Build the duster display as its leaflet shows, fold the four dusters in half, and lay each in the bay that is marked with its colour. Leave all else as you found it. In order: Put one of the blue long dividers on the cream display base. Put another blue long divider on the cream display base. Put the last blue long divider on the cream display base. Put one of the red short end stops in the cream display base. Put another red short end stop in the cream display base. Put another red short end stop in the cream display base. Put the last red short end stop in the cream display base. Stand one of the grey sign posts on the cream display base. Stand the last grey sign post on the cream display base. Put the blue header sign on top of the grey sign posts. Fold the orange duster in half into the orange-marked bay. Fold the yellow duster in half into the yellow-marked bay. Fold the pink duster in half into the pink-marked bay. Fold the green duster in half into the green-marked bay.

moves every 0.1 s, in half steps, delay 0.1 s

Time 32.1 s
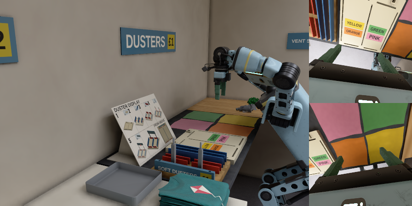C513 R605579704500600500546500589110e664553744 L580568586501600500547500588110e644537551

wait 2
R500502500
Re499496504 L500502500e501494496
Re501490504 Le501488494
Re501488506 Le501486492
Re501490506 Le499484492
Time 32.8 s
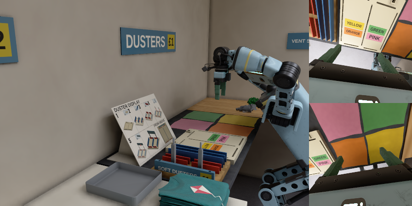C513 R605579704500600500546500589110e664551745 L580568586500600500547500588110e645535550

Re501486506 L498502500e499482492
R500502502e503484506 Le499480490
Re503482508 Le499478490
Re501482508 Le499476490
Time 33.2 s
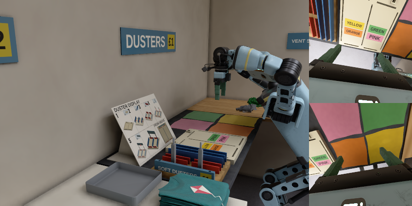C513 R605579704500600500546500589110e665548747 L580568586500600500547500588110e645531548

Re501480508 Le500474488
Re501478508 Le498472488
R500502500e501478508 Le498472488
Re501478506 Le497472490
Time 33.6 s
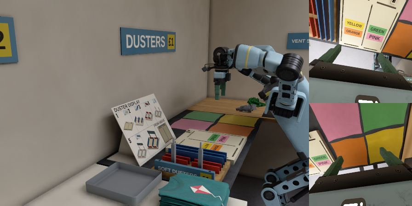C513 R605579704500600500546500589110e665543748 L580568586501600500547500588110e645524546

Re501478506 Le497474490
Re501478506 Le495474491
Re501478506 L500502500e495472491
Re501478506 Le495472491
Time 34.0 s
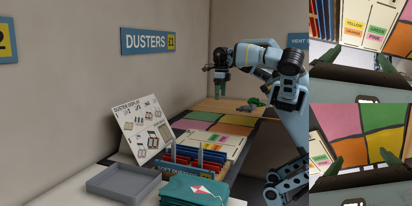C513 R605579704500600500546500589110e665538750 L580568586501600500547500588110e644518543

Re501478504 Le495472491
Re501478504 Le495472493
R500500502e501478504 Le493472493
Re502476502 Le493472493
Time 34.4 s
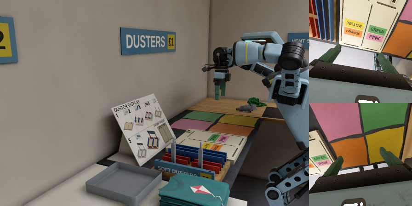C513 R605579704500600500546500589110e666533751 L580568586501600500547500588110e643512542

Re502476502 L500500500e493472493
Re502476500 Le493470495
Re502478500 Le493472495
R500498500e502482498 L500500500e495478495
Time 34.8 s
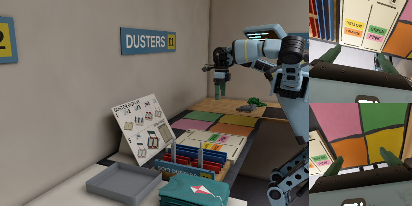C513 R605579704500600500546500589110e666528751 L580568586500600500547500588110e641506540

Re502484498 Le494482497
Re502488498 L500498498e496484497
Le498486498
L500498500
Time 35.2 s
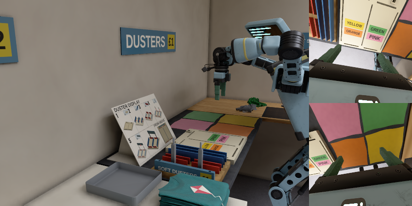C513 R605579704500600500546500589110e666525751 L580568586501600500547500588110e641502540

R500498500
hold
hold
hold
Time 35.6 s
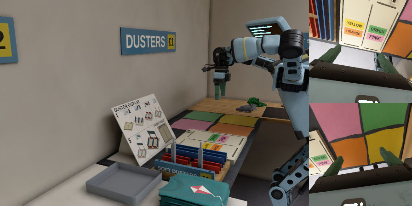C513 R605579704500600500546500589110e667525751 L580568586501600500547500588110e641502540

hold
hold
L498498498
L497498494
L496496485500498502500
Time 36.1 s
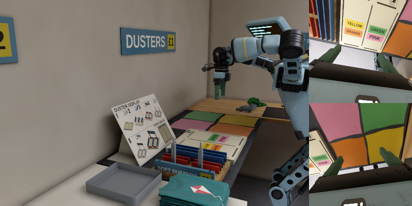C513 R605579704500600500546500589110e667525751 L580568586500600500547500588110e641502539

L493494477501496504500
L490494468501494504500
L489494462501494504500
L488496456503494505500e512522473
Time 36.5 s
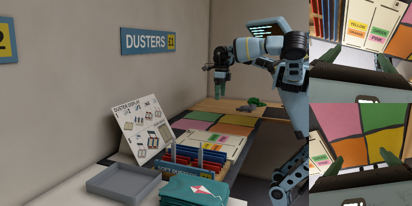C513 R605579704500600500546500589110e667525751 L578567579497600501544500590110e644504536

L489498452503494505500e513530467
L487500446503492505500e514532470
L488506442504492503500e516536472
L490508442504494503500e514540474
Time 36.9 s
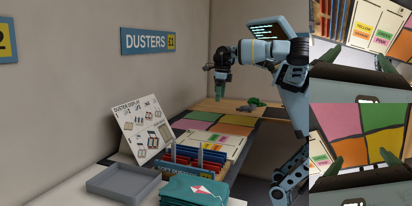C513 R605579704500600500546500589110e667524751 L575567568494600504539498592110e647512529

L490512442504494503500e512544473
L490516442502494502500e510546475
L491522446502494500500e505548477
L491526452504496501500e501552480
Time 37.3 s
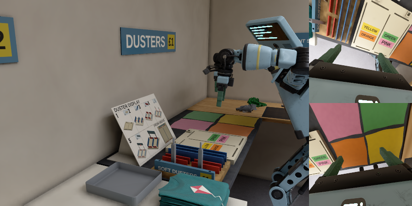C513 R605579704500600500546500589110e667524751 L573571555493599507535496594110e649522524

L488528456504498501500e498552484
L487532462502498498500e490552488
L486532470501500496500e487550492
L485534476501502496500e484546496
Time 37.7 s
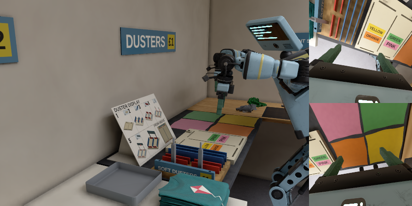C513 R605579704500600500546500589110e667524751 L570577547493599510534493594110e647533521

L484534482e480544499
L482530487498504498500e475544503
L481526491499506496500e473538506
L480522495497506495500e475530509
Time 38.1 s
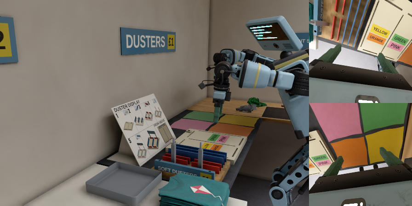C513 R605579704500600500546500589110e667524750 L566584544496599510537493593110e642543521

L480520499496506497500e470526510
L479512503496508497500e472520512
L479508503494508497500e472512512
L479506503494506499500e474510511
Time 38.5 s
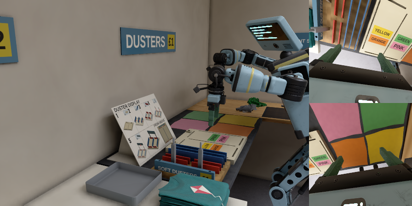C513 R605579704500600500546500589110e667524751 L561587544499600506542495591110e636547524

L481500503494504499500e478508513
L485500504494506499500
L486498502496504499500
L488496502496504499500
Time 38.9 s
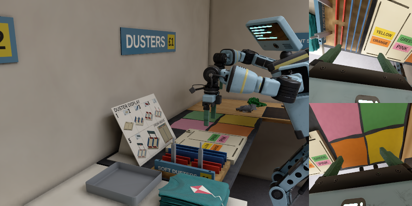C513 R605579704500600500546500589110e667525751 L558587544500600503545498589110e632549526

L490496503496504499500
L492498501496502499500
L496498501
hold
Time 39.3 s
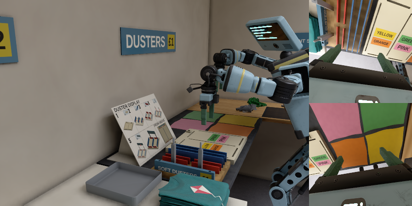C513 R605579704500600500546500589110e667525751 L556586545500600500547500589110e629549528

hold
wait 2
R502500502 L502500502 B500501500
R501500504 L501500504 B500502500
R501500504 L501500504 B500503500
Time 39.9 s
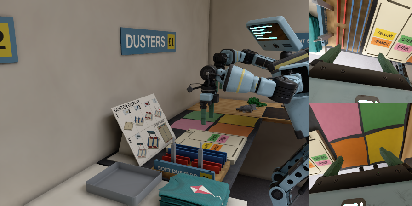C513 R605579704500600500546500589110e667525751 L556586545500600500546500589110e629549528

R503500506 L501500506 B499503500
R503500508 L503500508 B499504500
R505498511 L505500511 B499505500
R504500513 L505500511 B499506500
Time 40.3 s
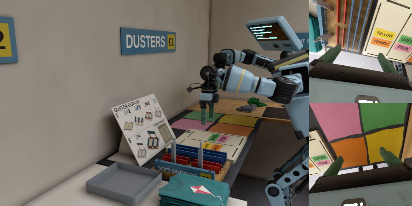C513 R606579704500600500546500589110e667525750 L556586545500600500546500589110e629549526

R504500513 L504502513 B499507500
R504500515 L506500513 B499508500
R506500517 L506500515 B499509500
R508500517 L506500517 B499509500
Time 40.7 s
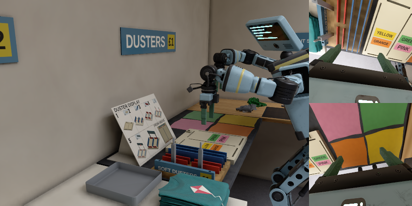C513 R606579704500600500546500589110e668525750 L556586545500600500546500589110e628549522

R508500517 L505500521 B499509500
R507500521 L507500523 B499510500
R507500523 L509500521 B499511500
R507500521 L509500521 B498512500
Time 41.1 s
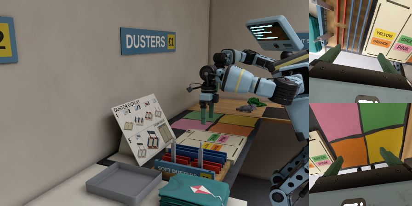C513 R606579705500600500546500589110e668525749 L556586546500600500546500589110e626549518

R509500523 L507500523 B498513500
R511500524 L509500525 B498513499
R511500526 L510500528 B498514499
R510500528 L510500528 B498514500
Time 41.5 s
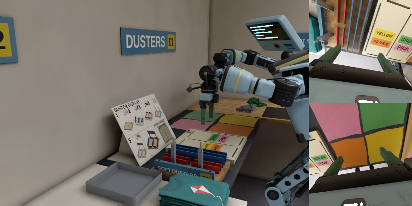C513 R606579704500600500546500589110e670525747 L556586546500600500547500589110e624549513

R510500528 L510500528 B498515500
R510500528 L510500530 B498515500
R510500530 L510500530 B498515500
R510500532 L510500530 B498515500
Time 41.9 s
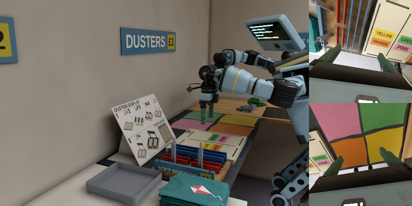C513 R606579704500600500546500589110e671526745 L556586546500600500547500589110e621549507

R512500532e522494517 L512500532 B498516500
R512500532 L512500532 B498517500
R512498530 L510502530 B498517500
R512500530 L512502532 B498517500
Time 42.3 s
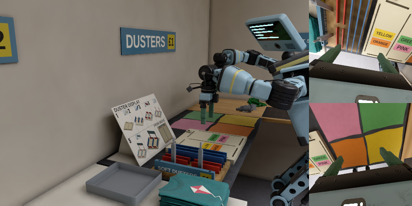C513 R606579705500600500546500589110e673526742 L556586546500600500547500588110e617550501

R511500534 L513500534 B498517500
R511500534 L511498534 B498516500
R512500532 L511500534 B497516499
R512500532498500500500 L511500534 B497517499
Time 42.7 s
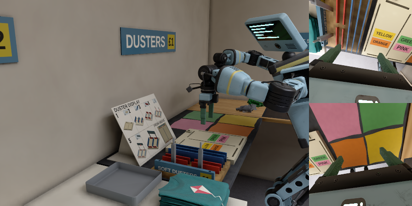C513 R606579705500600500546500589110e675527739 L556586546500600500547500588110e612551496

R512500532 L512500532 B498517500
R512500532 L512500532 B498517500
R512500532 L511500534 B498517500
R512500532 L512500532 B498517500
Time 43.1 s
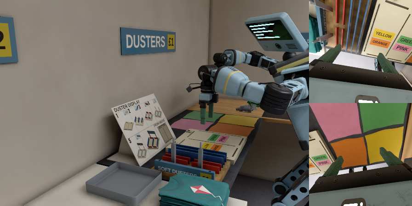C513 R606579705500600499546501589110e677528735 L556586547500600500547500588110e606551491

R512498530 L512500532 B498516500
R512500532 L512500532 B498516500
R510500532 L510500530 B498516500
R510500530 L510500530 B498515500
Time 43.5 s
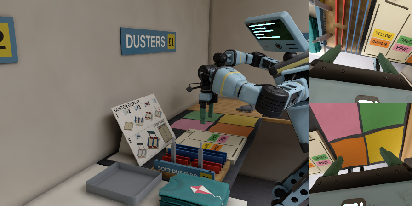C513 R606579706500600499546501589110e678529731 L556586547500600500547500588110e601553487

R510500528e515494506 L510500528e488496510 B498515500
R510500528e517494506 L510500528 B498515500
R510500528 L510500528 B498514500
R511500526 L510500528 B498513500
